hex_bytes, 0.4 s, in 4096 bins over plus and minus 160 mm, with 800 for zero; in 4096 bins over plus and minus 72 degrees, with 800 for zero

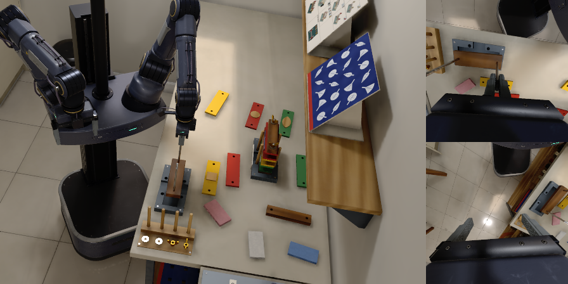R -299 1153 1067, 0 100 0, 89 0 45, 110. L 48 1323 1246, 0 100 0, 6 0 100, 7. Base. Camera 1535, 9 72 68, 99 -13 0

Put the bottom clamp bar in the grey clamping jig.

7FB8038018008008000007FB7FE802800800800FF37C28AC7B3
